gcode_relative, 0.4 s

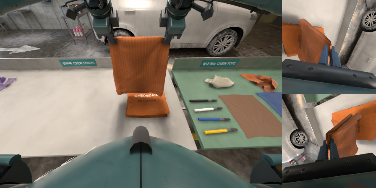R 552 -107 1239, 54 0 -84, -84 0 -54, 7. L 556 120 1238, 53 0 -85, 85 0 53, 7. Base. Head 0 48. Camera 108 0 1392, 67 0 -74, 0 -100 0

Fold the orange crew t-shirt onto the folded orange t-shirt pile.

T1 G91 G1 X0.0 Y0.0 Z0.0 A0.0 B0.0 C0.0 S4.5
T2 G91 G1 X0.0 Y0.0 Z0.0 A0.0 B0.0 C0.0 S4.7
M100 (base) 3.5 -18.6 0.4
